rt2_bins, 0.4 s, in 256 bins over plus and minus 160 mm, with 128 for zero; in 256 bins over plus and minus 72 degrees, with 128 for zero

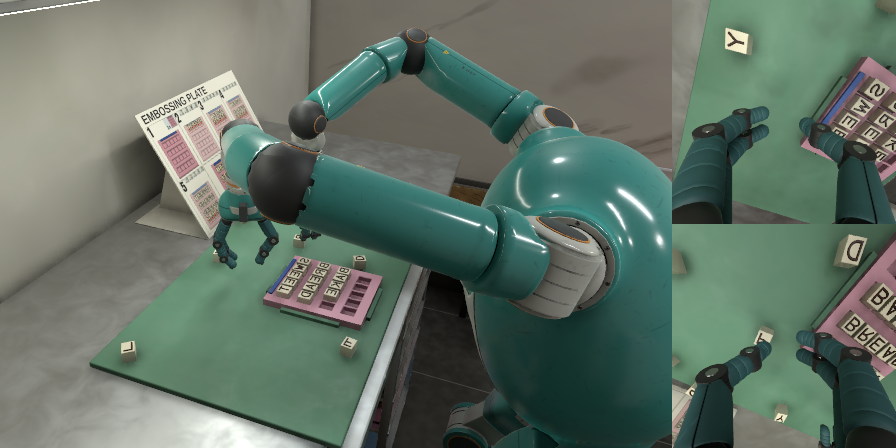R 495 -57 74, -1 0 -100, -62 79 1, 27, tips 0 -23 146, 12 21 146, -12 21 147. L 557 89 74, 0 0 -100, -90 -43 0, 33, tips 0 26 145, 12 -24 146, -12 -24 147. Base. Camera 160 813 635, 25 -82 -51, -94 -33 6

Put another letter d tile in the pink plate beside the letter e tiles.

0 185 68 128 128 127 72 201 128 128 128 128 128 128 128 128 128 114 118 127 128 128 128 188 128 128 128 128 128 128 128 128 128 128 128 128
